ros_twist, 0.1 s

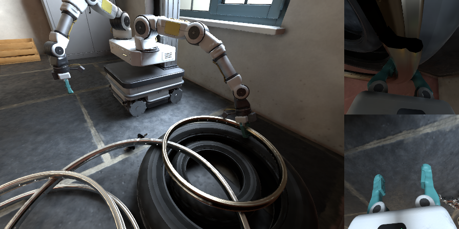R 471 57 225, 0 0 -100, 0 100 0, 72. L -103 760 140, 6 48 -87, -99 -5 -10, 6. Camera 499 978 598, -51 -65 -56, -80 60 4

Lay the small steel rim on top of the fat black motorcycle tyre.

right_twist: {linear: {x: 0.000, y: 0.000, z: 0.000}, angular: {x: 0.00, y: 0.00, z: 0.00}}
right_gripper: {position: 0.072}
left_twist: {linear: {x: -0.002, y: 0.012, z: -0.008}, angular: {x: -0.10, y: -0.02, z: 0.00}}
left_gripper: {position: 0.016}
